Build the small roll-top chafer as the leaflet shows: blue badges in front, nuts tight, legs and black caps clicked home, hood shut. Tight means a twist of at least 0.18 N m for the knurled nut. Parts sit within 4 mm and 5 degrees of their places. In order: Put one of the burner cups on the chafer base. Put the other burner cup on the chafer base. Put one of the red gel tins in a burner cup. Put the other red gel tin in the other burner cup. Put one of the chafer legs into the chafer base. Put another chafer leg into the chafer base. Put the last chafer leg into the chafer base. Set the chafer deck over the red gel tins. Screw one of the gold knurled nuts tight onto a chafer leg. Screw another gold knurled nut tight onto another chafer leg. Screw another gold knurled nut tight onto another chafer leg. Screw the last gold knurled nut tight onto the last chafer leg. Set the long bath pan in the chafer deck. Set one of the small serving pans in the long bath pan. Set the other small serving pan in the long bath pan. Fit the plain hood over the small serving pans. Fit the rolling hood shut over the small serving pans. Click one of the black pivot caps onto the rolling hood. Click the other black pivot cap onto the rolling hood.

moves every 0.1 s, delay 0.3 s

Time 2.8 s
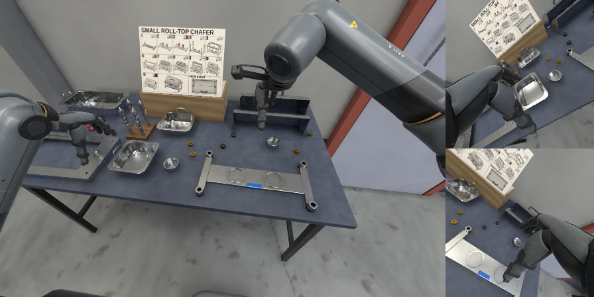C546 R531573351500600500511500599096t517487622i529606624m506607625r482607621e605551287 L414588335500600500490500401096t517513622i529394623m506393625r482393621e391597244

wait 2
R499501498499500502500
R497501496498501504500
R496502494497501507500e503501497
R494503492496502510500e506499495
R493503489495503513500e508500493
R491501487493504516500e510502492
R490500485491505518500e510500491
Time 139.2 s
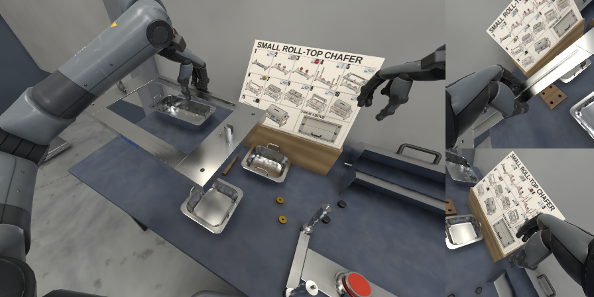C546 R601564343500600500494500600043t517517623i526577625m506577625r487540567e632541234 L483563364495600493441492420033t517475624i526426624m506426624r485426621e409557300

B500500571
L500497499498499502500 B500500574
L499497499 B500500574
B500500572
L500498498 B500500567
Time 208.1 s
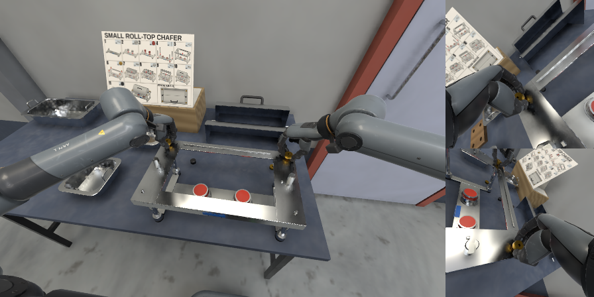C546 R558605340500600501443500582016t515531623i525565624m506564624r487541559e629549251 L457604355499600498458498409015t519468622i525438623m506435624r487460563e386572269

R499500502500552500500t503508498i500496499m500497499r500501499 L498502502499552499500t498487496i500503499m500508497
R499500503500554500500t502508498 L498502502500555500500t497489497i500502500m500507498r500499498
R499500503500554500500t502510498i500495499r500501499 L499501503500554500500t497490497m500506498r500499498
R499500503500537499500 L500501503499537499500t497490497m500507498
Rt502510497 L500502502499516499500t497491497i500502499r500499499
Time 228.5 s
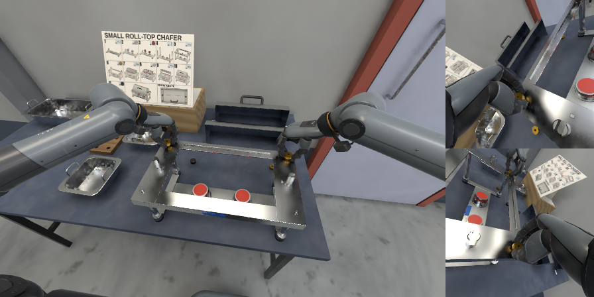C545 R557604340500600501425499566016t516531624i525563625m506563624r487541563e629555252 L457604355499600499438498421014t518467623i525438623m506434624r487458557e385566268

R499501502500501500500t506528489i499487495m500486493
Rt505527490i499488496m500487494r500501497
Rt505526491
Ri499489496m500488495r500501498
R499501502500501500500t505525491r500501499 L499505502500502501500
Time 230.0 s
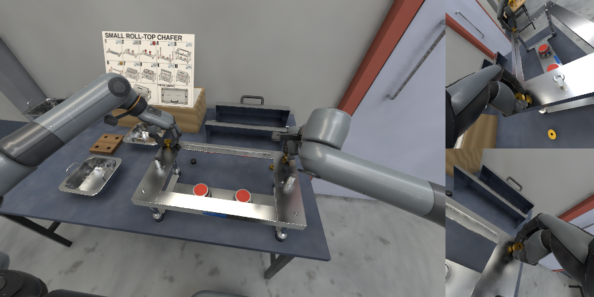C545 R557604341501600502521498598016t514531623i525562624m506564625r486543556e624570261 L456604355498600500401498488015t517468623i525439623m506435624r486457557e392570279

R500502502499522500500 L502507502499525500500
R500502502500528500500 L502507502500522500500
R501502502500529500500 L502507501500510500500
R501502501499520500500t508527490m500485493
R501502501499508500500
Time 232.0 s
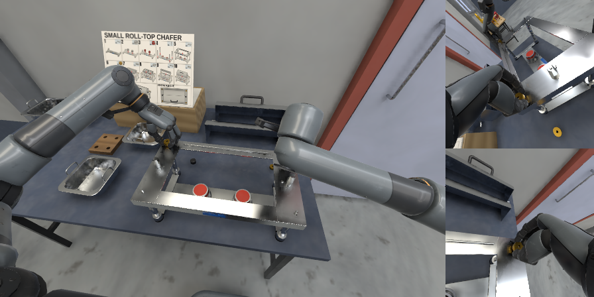C546 R557604341501600501561498579016t516530624i525562625m506564624r486543556e615576270 L456603354498600500401498513014t519468623i525439624m506435624r486457557e395571283

Lt501483494i499507498m500508497
Rt508527490m500485494 Lt500496499i500502500m500502500
Lt500501500i500499500m500499500
Lt500501500i500499500m500499500
Lt500501500i500498500m500498500
Lt500501500i500497500m500497500
hold
Lt500501499i500498500
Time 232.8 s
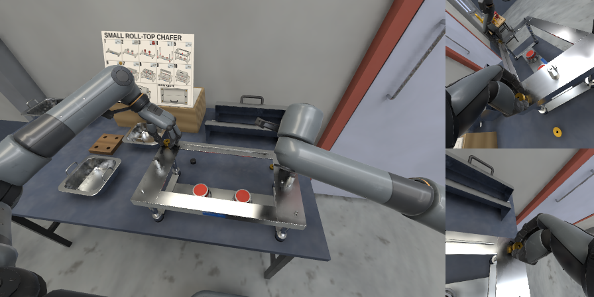C546 R557604341501600501561498579016t517530624i525562625m506564625r486543556e615576270 L456603354498600500401498513019t519470623i525437624m506433624r486457557e395571283

L500502500500495500500
L502504500500477500500i500499500
L502506501500460500500
L501506500500454500500t500499500
Rt507526491m500486494 L500506500500452500500i500497501
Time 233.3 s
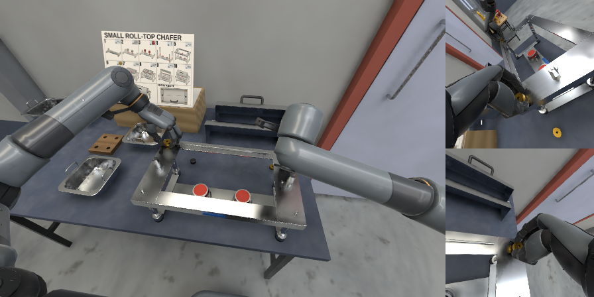C546 R557604341501600501561498579016t517530624i525562625m506563625r486543556e615576270 L456603354498600500400498505022t519472623i525435624m506431624r486457557e395571283

L500505500500452500500t498503501i500495502m500500501r500503510
R500501501 L501505500500452500500t498499500i500497501
L501505500500453500500t499494499i500500501m500502500r500501505
L501505501500459500500t500489498i500502500m500504499r500499498
L500506501500477501500t502482494i499507498m500508497r500500497
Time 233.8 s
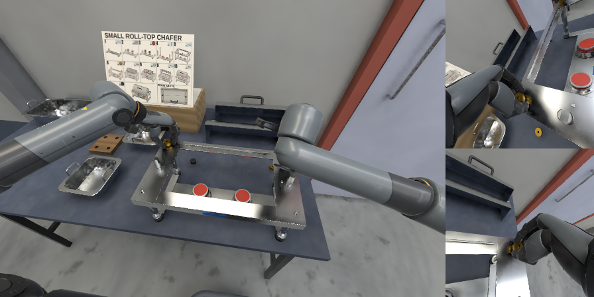C545 R557604341501600501561498579016t517530624i525562625m506564625r486543556e615576271 L457604355499600498433498426023t518473623i525436624m506431624r487460562e386566270

L499506500500493501500t503475491i499510497m500512496r500500497
Rt507525491 L498506500500500501500i499509497r500500497
Ri499488496 L498505501499502500500t503476491i499509497m500513496
L499506501499502500500t503476491i499510497m500514495r500500497
L498506501500508501500
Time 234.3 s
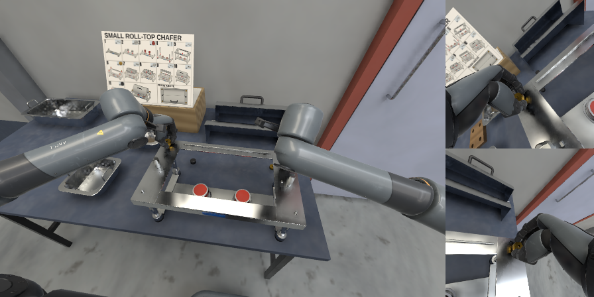C545 R557604341501600501561498579016t517530624i525562625m506563625r486543556e615576271 L457604355500600499473499404015t517467622i525439623m506433624r487459561e386568269

L498506500499526501500
L498506501499535500500t502476490r500499499
L498506501500523500500
hold
L499506501499501500500t500476490r500499499
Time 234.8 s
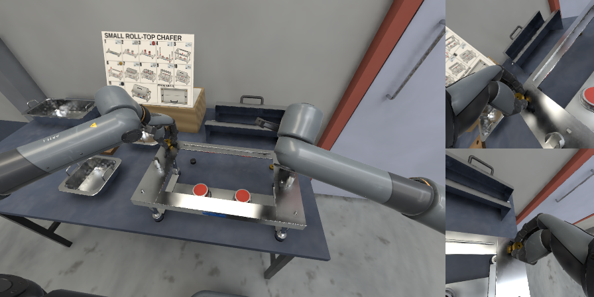C545 R557604341501600501561498579016t517530624i525562625m506563625r486543556e615576271 L457604355499600498443498418014t519467622i525440623m506435623r487459558e385565268

hold
hold
L499507501499516501500
L498507501499533501500
L498508501499538500500t499475490
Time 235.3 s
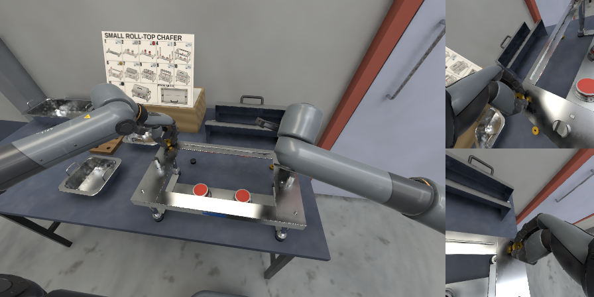C545 R557604341501600501561498579016t517530624i525562625m506563625r486543556e615576271 L457604355499600499438499421013t519467622i525440623m506435624r487458557e385565268

R500502501 L499508502499536500500
L500508502500523501500
L501508502500508500500
L501508502499502500500t501475490
Rt506525491
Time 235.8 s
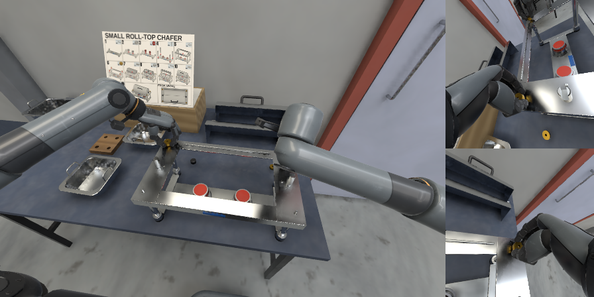C545 R557604341501600501561498579016t517530624i525562625m506563625r486543556e615576271 L457604355498600500405498467013t520468623i525440623m506435623r486458557e388567275

hold
L500501502
hold
hold
R501501500500501500500
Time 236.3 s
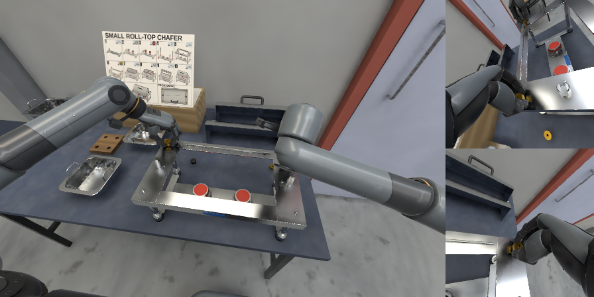C545 R557604341501600501561498579016t517530624i525562625m506564625r486543556e615576271 L457604355499600499405498469013t520467623i525440623m506435623r486458557e389567275

L501500501
hold
hold
hold
L501500500
hold
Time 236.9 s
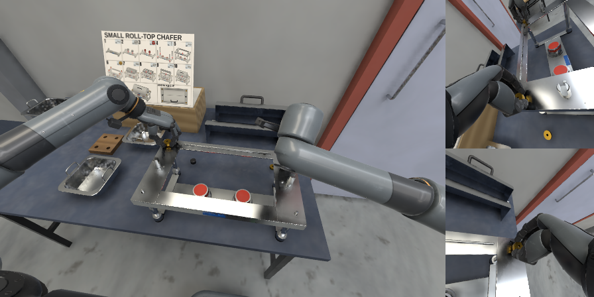C546 R557604341502600501561498579016t517530624i525562625m506563625r486543556e616576270 L457604354499600499405498469013t520467623i525440623m506435624r486458557e389567275

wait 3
Lt500486495i500505498m500507497
Lt500499500i500501500m500501500
Lt500501500i500499500m500499500
Lt500501500i500498500m500499500
Lt500501500i500498500m500498500
Li500498500m500498500
L500502501500492500500m500498500
L500505502500474500500t500501499
L501507501500461500500i500499500
L501507500500457500500
Rt505525491 L500506500500457500500t501499500
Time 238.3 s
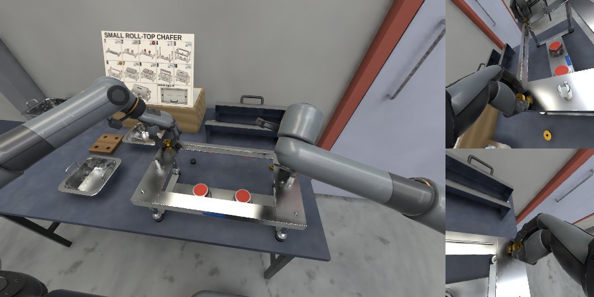C546 R557604340501600501561498579016t517530624i525562625m506563625r486543556e615576270 L457604354499600499409498459021t520471623i525436623m506432624r486458557e387566272

L500506500500456500500t498503501i500494502m500497501r500502510
L500506500500464500500t498495500i500498501m500501500r500502509
L500507500500482501500t500484496i500504499m500507498r500501504
L499507500500496501500t503473491i499510497m500513496r500500497
L499507501499501500500i499510497r500500497
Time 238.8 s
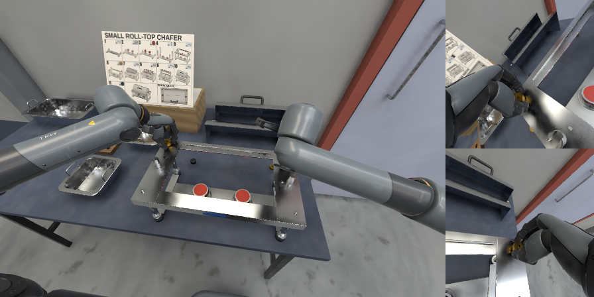C545 R557604341501600501561498579016t516530624i525562625m506563625r486543556e615576270 L457604355500600498466498406022t518472623i525436623m506431623r487460562e385565269

L499507501499502500500t503477491i499511497m500513496r500500497
L499507501500503501500t503477491r500500497
L498507500500512501500t503476491
L498507500499529501500r500499497
L498507500499533500500
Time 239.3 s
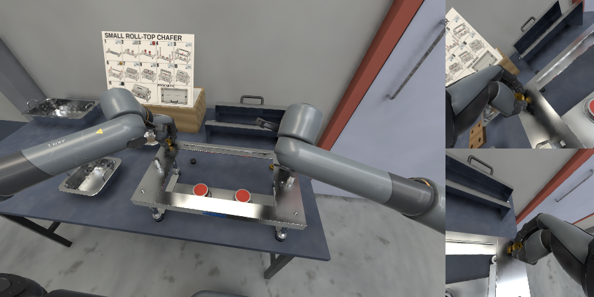C545 R557604341501600502561498579016t516530624i525562625m506563625r486543556e615576271 L457604355500600498472498404015t517468622i525439623m506434623r487460561e385566270

L498507501499519500500
L499507501499506500500t499477491r500499499
hold
hold
L499507501500514501500
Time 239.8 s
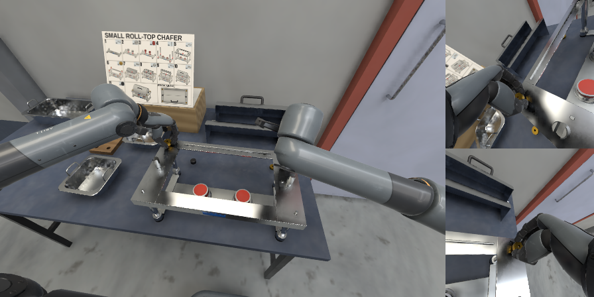C545 R557604341501600502561498579016t516530624i525562625m506563625r486543556e615576271 L457604355499600499438499421013t520467622i525439623m506435623r487459557e384562268

L498507501500528501500t497477491r500499500
L498507501499533501500
L499507501499532501500
L499507502499520500500
L500507502
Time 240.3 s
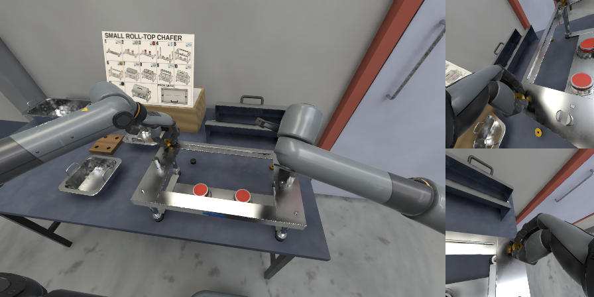C545 R557604341501600502561498579016t516530624i525562625m506563625r486543556e615576271 L457604355499600499419499441014t520467622i525439623m506435623r486457557e386563271

L500507502500502500500
Lt496477491
hold
L500507502500504501500
L500508502499522501500
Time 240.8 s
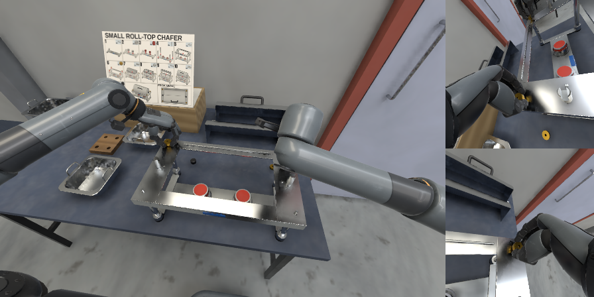C545 R557604341501600502561498579016t516530624i525562625m506563625r486543556e615576271 L457604354499600499408499462014t519467622i525440623m506435623r486457557e387565274

L500508503499538501500
L500508503499529500500t502476490
hold
L501508502500502500500
hold
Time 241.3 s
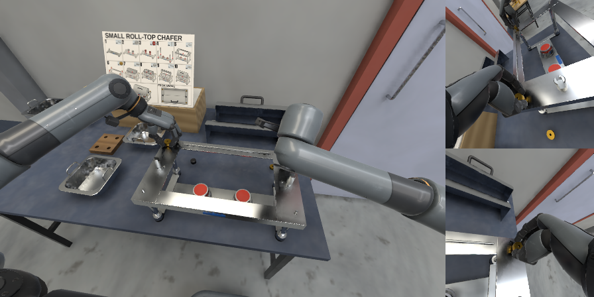C545 R557604341502600502561498579016t516531624i525563625m506563625r486543556e615576271 L456604354498600500400498496014t518468622i525440623m506435623r486457557e393568281

L500501502
hold
L501501502
hold
L501500501
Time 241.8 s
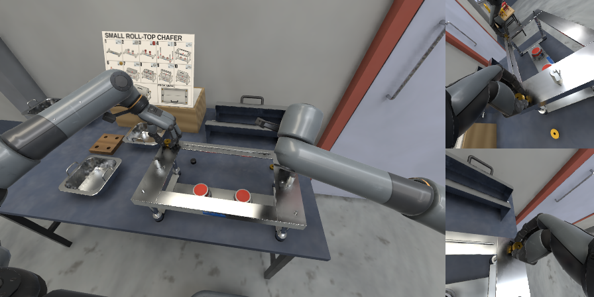C546 R557604341502600501561498579016t516530624i525562625m506563625r486543556e616576270 L456604354498600500400498500014t519468622i525440623m506435623r486457557e393568281

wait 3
Lt500478492m500510496
Lt500489497i500504499m500505498
Lt500501500i500499500m500501500
Lm500499500
Lt500501500i500498500m500498500
Li500498500m500498500
hold
L501503501500489500500t499500499m500499500
L501506501500471500500
L501506501500460500500
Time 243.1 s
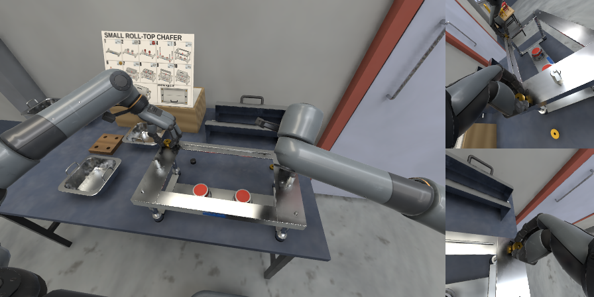C546 R557604341502600501561498579016t516530624i525562625m506563625r486543556e615576270 L456604354498600500400498500019t520471623i525437623m506433623r486457557e393568281

L500505501500457500500
L500505501500457500500t498503501i501493502m500499501r500503510
L500505500501457500500t499500501i500495502
L500505500501457500500t499495499i500498501m500501500r500501505
L501505500500457500500t501493499m500502500r500500497
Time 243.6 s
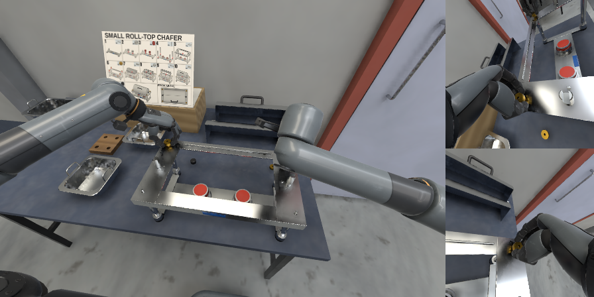C545 R557604341501600501561498579016t516530624i525562625m506563625r486543556e615576271 L457604355498600498418498442020t518472622i525438623m506433623r486457557e385563270

L500505501500468500500t501486496i500504499m500506498r500500497
Lt503477492i499508497m500511496r500500497
L499505500t503476491i499509497m500511496r500500497
Rt505524492 L499505500499501501500t503476491i499510497m500512495
L499505500499502500500m500513496r500500497
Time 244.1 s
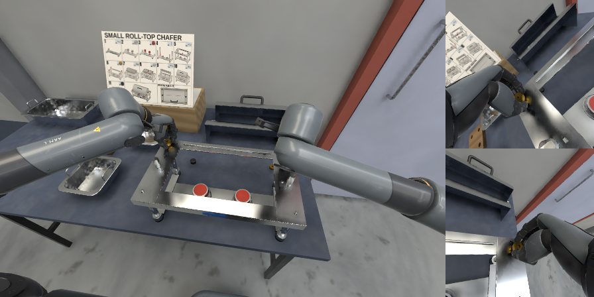C546 R557604341501600501561498579016t517530624i525562625m506563625r486543556e615576270 L457604355500600499473499404018t516470622i525438623m506433623r487460562e385564269

L499505500499503500500r500499498
L499505500499515501500i499510497r500499498
L499506500499533501500
L499505500500532500500
L499505500500516500500t502475491r500499499
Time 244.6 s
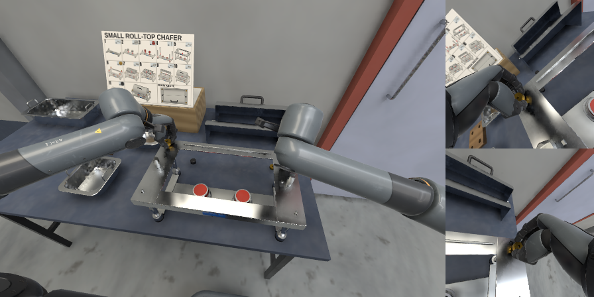C546 R557604341501600501561498579016t516530624i525562625m506563625r486543556e615576270 L457604355500600498471499404016t517469622i525438623m506434623r487459558e385564269

L499505500499504500500
hold
hold
L499506500499513501500
L499506500499533501500
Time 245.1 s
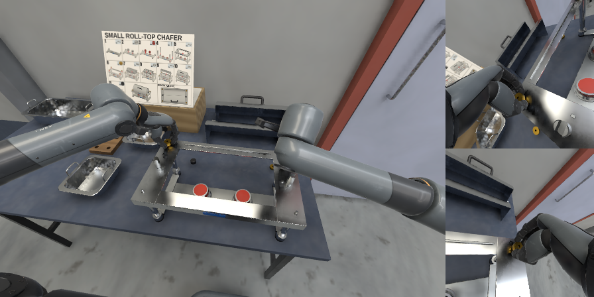C546 R557604341501600501561498579016t516530624i525562625m506563625r486543556e615576270 L457604355500600499438499421016t518469622i525438623m506435624r487458557e384561268

L498507501499545501500
L499507501499549501500
L500506500499537500500
L500506500499517500500
hold
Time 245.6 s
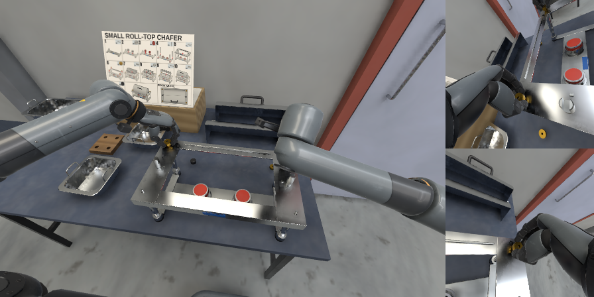C545 R557604341501600502561498579016t517530624i525562625m506563625r486543556e615576271 L457604355498600500408498461016t519469622i525438623m506435624r487458557e388564275

Lt498475490m500510496r500499500
hold
L500506501499511501500
L500506501499526501500
L500506501500526501500
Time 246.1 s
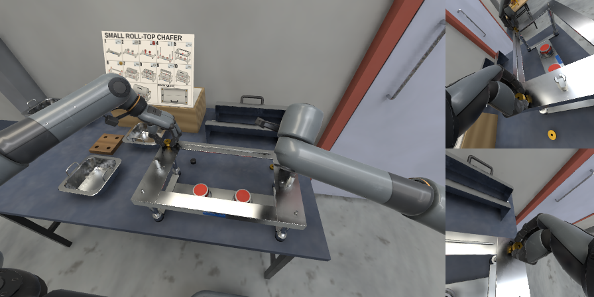C545 R557604341502600501561498579016t517530624i525562625m506563625r486543556e615576270 L457604355499600500401499484015t519469623i525438623m506436623r486457557e390566278

L501506501500513500500
L501506501499504500500
Lt497475490
L500501501500500500500
hold
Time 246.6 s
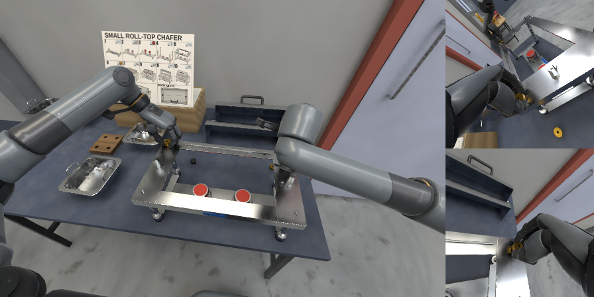C545 R557604341502600501561498579016t517530624i525562625m506563625r486543556e615576270 L456604355499600500401499513015t519469623i525438623m506436623r486457557e394568284

L501501501
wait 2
L501500501500500500500
hold
Rt504523492
L501500501
Lt498484495i500506498m500507497
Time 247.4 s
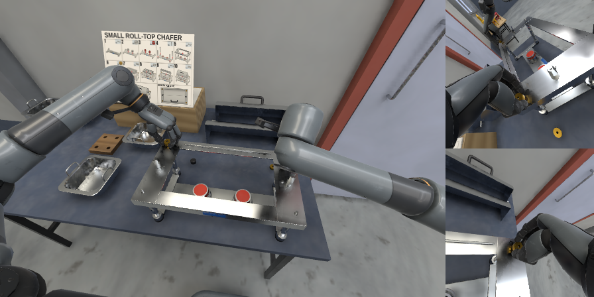C546 R557604341502600501561498579016t516530624i525562625m506563625r486543556e616576270 L456604354499600500401499513016t518469623i525438623m506434624r486457557e394568283

Lt499496499i500501499m500502499
Lt500501500i500499500m500499500
Lt500501500i500499500m500499500
L501501501500495501500t500501500i500499500m500499500
L501504501500477501500i500499500m500499500
L502505501501461501500
L501505500501454500500t500499499
L501504500500453499500
L500503500500452499500i500498501m500499501
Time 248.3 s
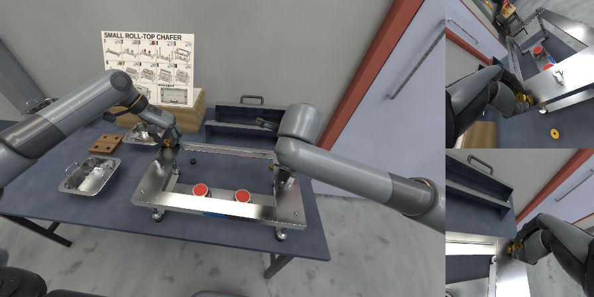C546 R557604341501600501561498579016t516530624i525562625m506563625r486543556e615576270 L457604355497600500402497480021t518472623i525437623m506433623r486457557e390566277

L500502500500452500500t500498500
L501502500500453500500t499502501i500495502m500498501r500503510
L501501500501458500500t500496500i500499501m500501500r500503509
L501502500501477500500t501487497i500504499m500506498r500501505
Lt502476492i499511497m500513496r500499498
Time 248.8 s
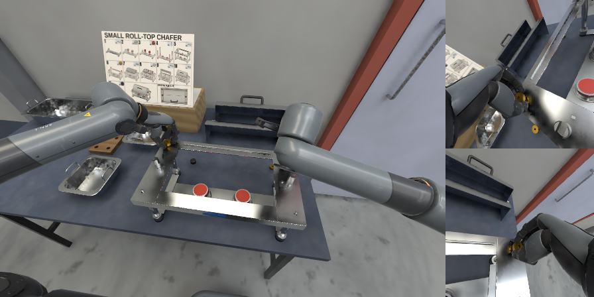C546 R557604341501600501561498579016t516530624i525562625m506563625r486543556e615576270 L457604355499600497455497411021t518472622i525435624m506432624r487458559e384560269

Lt502475490i499511496m500513495r500500497
L500501500500502500500t503475491i499510497m500513495r500500497
L500501500500503500500i499510497m500514495r500500497
L500501500499509501500
L499502500499526501500r500499497
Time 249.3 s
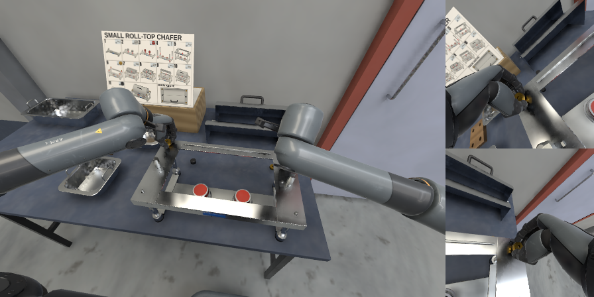C546 R557604341501600501561498579016t516530624i525562625m506563625r486543556e615576270 L457604355500600498474498404016t517468622i525438623m506434624r487459562e385562269

L499502500500535500500
L499502500500523500500
Lt499477491i499510497r500499498
hold
hold
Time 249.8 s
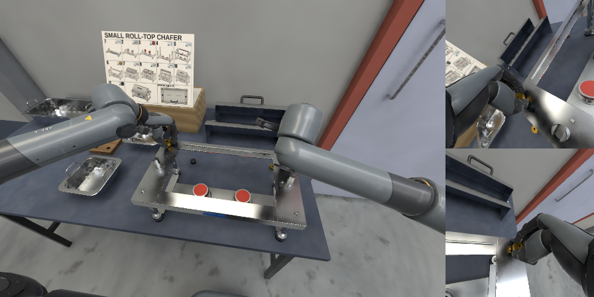C546 R557604341501600501561498579016t516530624i525562625m506563625r486543556e615576270 L457604355499600499439498421014t521467622i525438623m506435624r487458558e384559268

L499502501500515500500t497477490m500512495
L499503501499530500500
L499503501499535500500
L500504501500533501500t496477491
L500503501500521500500
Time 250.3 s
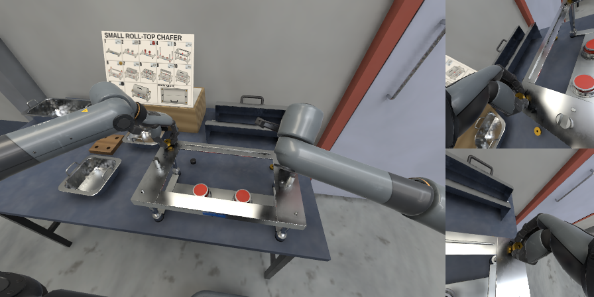C546 R557604341501600501561498579016t516530624i525562625m506563625r486543556e615576270 L457604355499600499427498432013t521467622i525438624m506435624r486457556e384559269

L500503501499508500500t493477490
hold
hold
Rt504518495i499491497m500489496 L500502501t494483494i500506498m500509497
R500500501500497500500t501506499i500497499m500496499 L500500501500498501500t498494498i500502499m500503499
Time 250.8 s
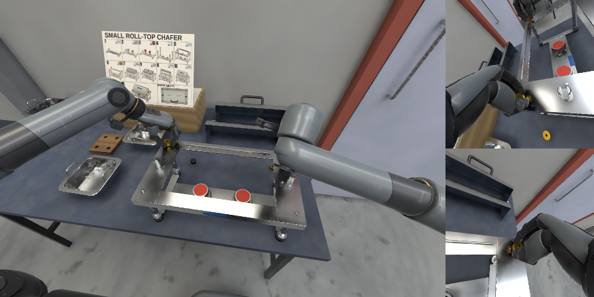C546 R557604341502600501561498579016t516530624i525562625m506563625r486543556e615576270 L457604354499600499407499464013t522466622i525439623m506436624r486457556e387563274

R500500500499480500500t500499500i500501500m500501500 L500500501500483501500t500501500i500499500m500499500
R500499500499462500500t500499500 L500499501500468500500t500501500i500499500
R500499499500454500500t499499500i500502500m500502500 L501498501501461500500t500501500i500498500m500498500
R499499499501452500500t499499500i500502500m500503500e524479464 L501498501501459500500t500501500i500498500m500498500
R499498499501452501500t500496499i500503500m500505500r500499502 L501499500500459500500
R500498500500452501500t500497499i500503500m500504500r500499505 L500499500500462500500t495502500i500499501m500502500r500502510
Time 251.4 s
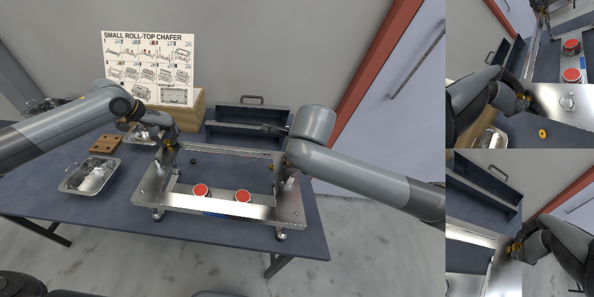C546 R557604341502600500527499596021t517527624i525565625m506565625r486543556e623571260 L457603354498600498424497435018t522469623i525437624m506434624r486457556e384558269

R501498501500452501500i500502500m500501500r500498506 L500499500501477500500t495503501i500496501m500504501
R501498501501456501500t501505500i500496500m500496500r500498508 L501500501r500501508
R500498500501473501500i499494500m500494500r500499506 L501500500500500500500t499491498i500503499m500503498r500500502
Rt500505500i499494500m500494500 L500500499500502500500t501479494i499510498m500508496r500500497
R500499500500500501500t500499500i499495500m500494500 L499500499500503500500t502476492i499512497m500509495
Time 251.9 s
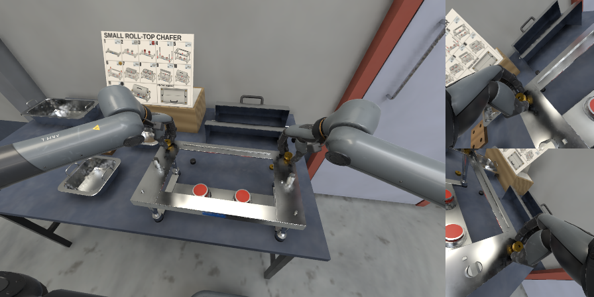C546 R557604340501600500441500581027t516524623i525568625m506569625r487541562e629561251 L457603355500600498474498403023t518472623i525433624m506433625r487460565e384560269

R500500500500502501500t500506499i500496499m500497499 L500499500500507500500t501484494i499507498m500509496r500500497
R500500500500503500500t502518495i499491497m500493496r500500497 L499500500500522500500t501482494i499509498m500511496r500500497
R500500500500507500500t503529490i499487495m500488494 L499500500500535500500t501479492i499510497m500513495
R500500500500522500500t504530488i499486495m500487494r500500497 L499499500500526500500t500477491i499511497m500513495r500500497
R499500500500535500500t504531488i499485494m500486494r500500497 L500499501500510499500t499476490i499512496m500513495r500500497
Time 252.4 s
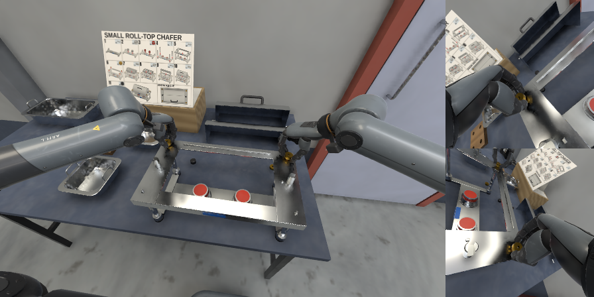C546 R557604340499600501430499571019t517527624i525563625m506563626r487540567e629561251 L457603354499600498469498405016t518468623i525437624m506434624r487459563e384560269

R499499501501526500500t506530488r500500497 Lt498476490
Rt509530488m500485493r500500497 Lt497476490r500499498
R501499501500502500500t511529489i499487496r500500497
hold
R501499501500502500500t511527490i499488496m500486494r500501497 L500500500500503500500t496476490r500499499
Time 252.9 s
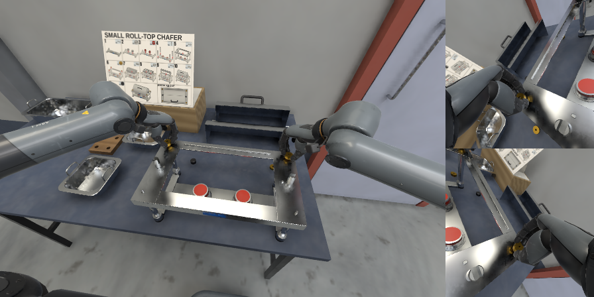C546 R557604340500600502462499593015t511530623i525560624m506564625r487540561e629563251 L457603355499600498438498421014t521467623i525437624m506435624r487459558e384557268

R501500501500512500500t511526491i499489496 L500500500500515500500
R501500501500521500500t510525491m500488495 L500500500500526501500
R500500501500515500500t510524492i499489496r500501499 L500500501500520500500
R501500501500506500500i499490496 Lt495476490r500499500
Rt511524492r500501499
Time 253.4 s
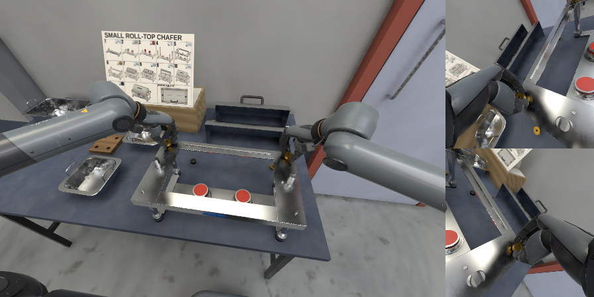C546 R557604340500600501474499597016t513530623i525561625m506563625r487541557e628565253 L457603354499600499427498431014t521467623i525437624m506435624r486458557e385558269

hold
Rt508518495i499492498m500491497 Lt495482493i499509497m500510496
Rt502506499i500497499m500497499 Lt498494498i500503499m500503499
Rt499499500i500501500m500501500 Lt500501500i500499500m500499500
Rt500499500i500501500m500501500 L501500500t500501500i500499500
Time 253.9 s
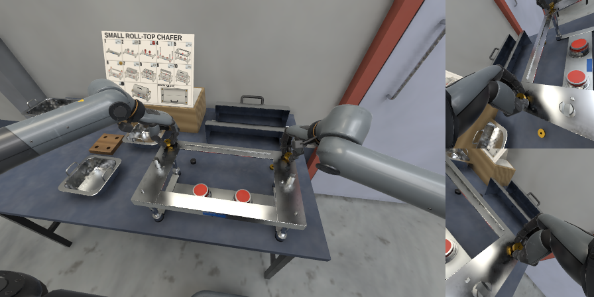C546 R557604340500600502483499599017t514529624i525561625m506564625r486542556e628566253 L457603355499600499420499440015t522467623i525437624m506435624r486457557e385558270

R501500500t501499500i500502500m500502500 Lt499501500i500499500m500498500
Li500499500
R500499500t500498500i500502500m500503500 L500499500t499502500i500497500m500497500
R500497500t500497500i500503500 L500496500t499503500m500497500
R499493500i500502499 L500492501i500498500
R499491499t502497500i500505500m500503500r500498504 L500490500t497507500i500495500m500497500r500502504
